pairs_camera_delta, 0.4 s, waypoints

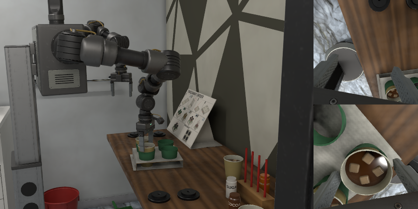R -48 195 1652, 2 98 20, -37 19 -91, 92. L -197 -58 1971, 1 98 19, 97 4 -24, 93. Base. Camera 614, -1 -98 -20

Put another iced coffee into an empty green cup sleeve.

R: position x=+0 y=-17 z=-5 rotation rx=-0.2 ry=+0.0 rz=+0.1 grip=-1 | L: position x=+0 y=+0 z=+0 | base forward=+0 left=+0 turn_left=+0.0
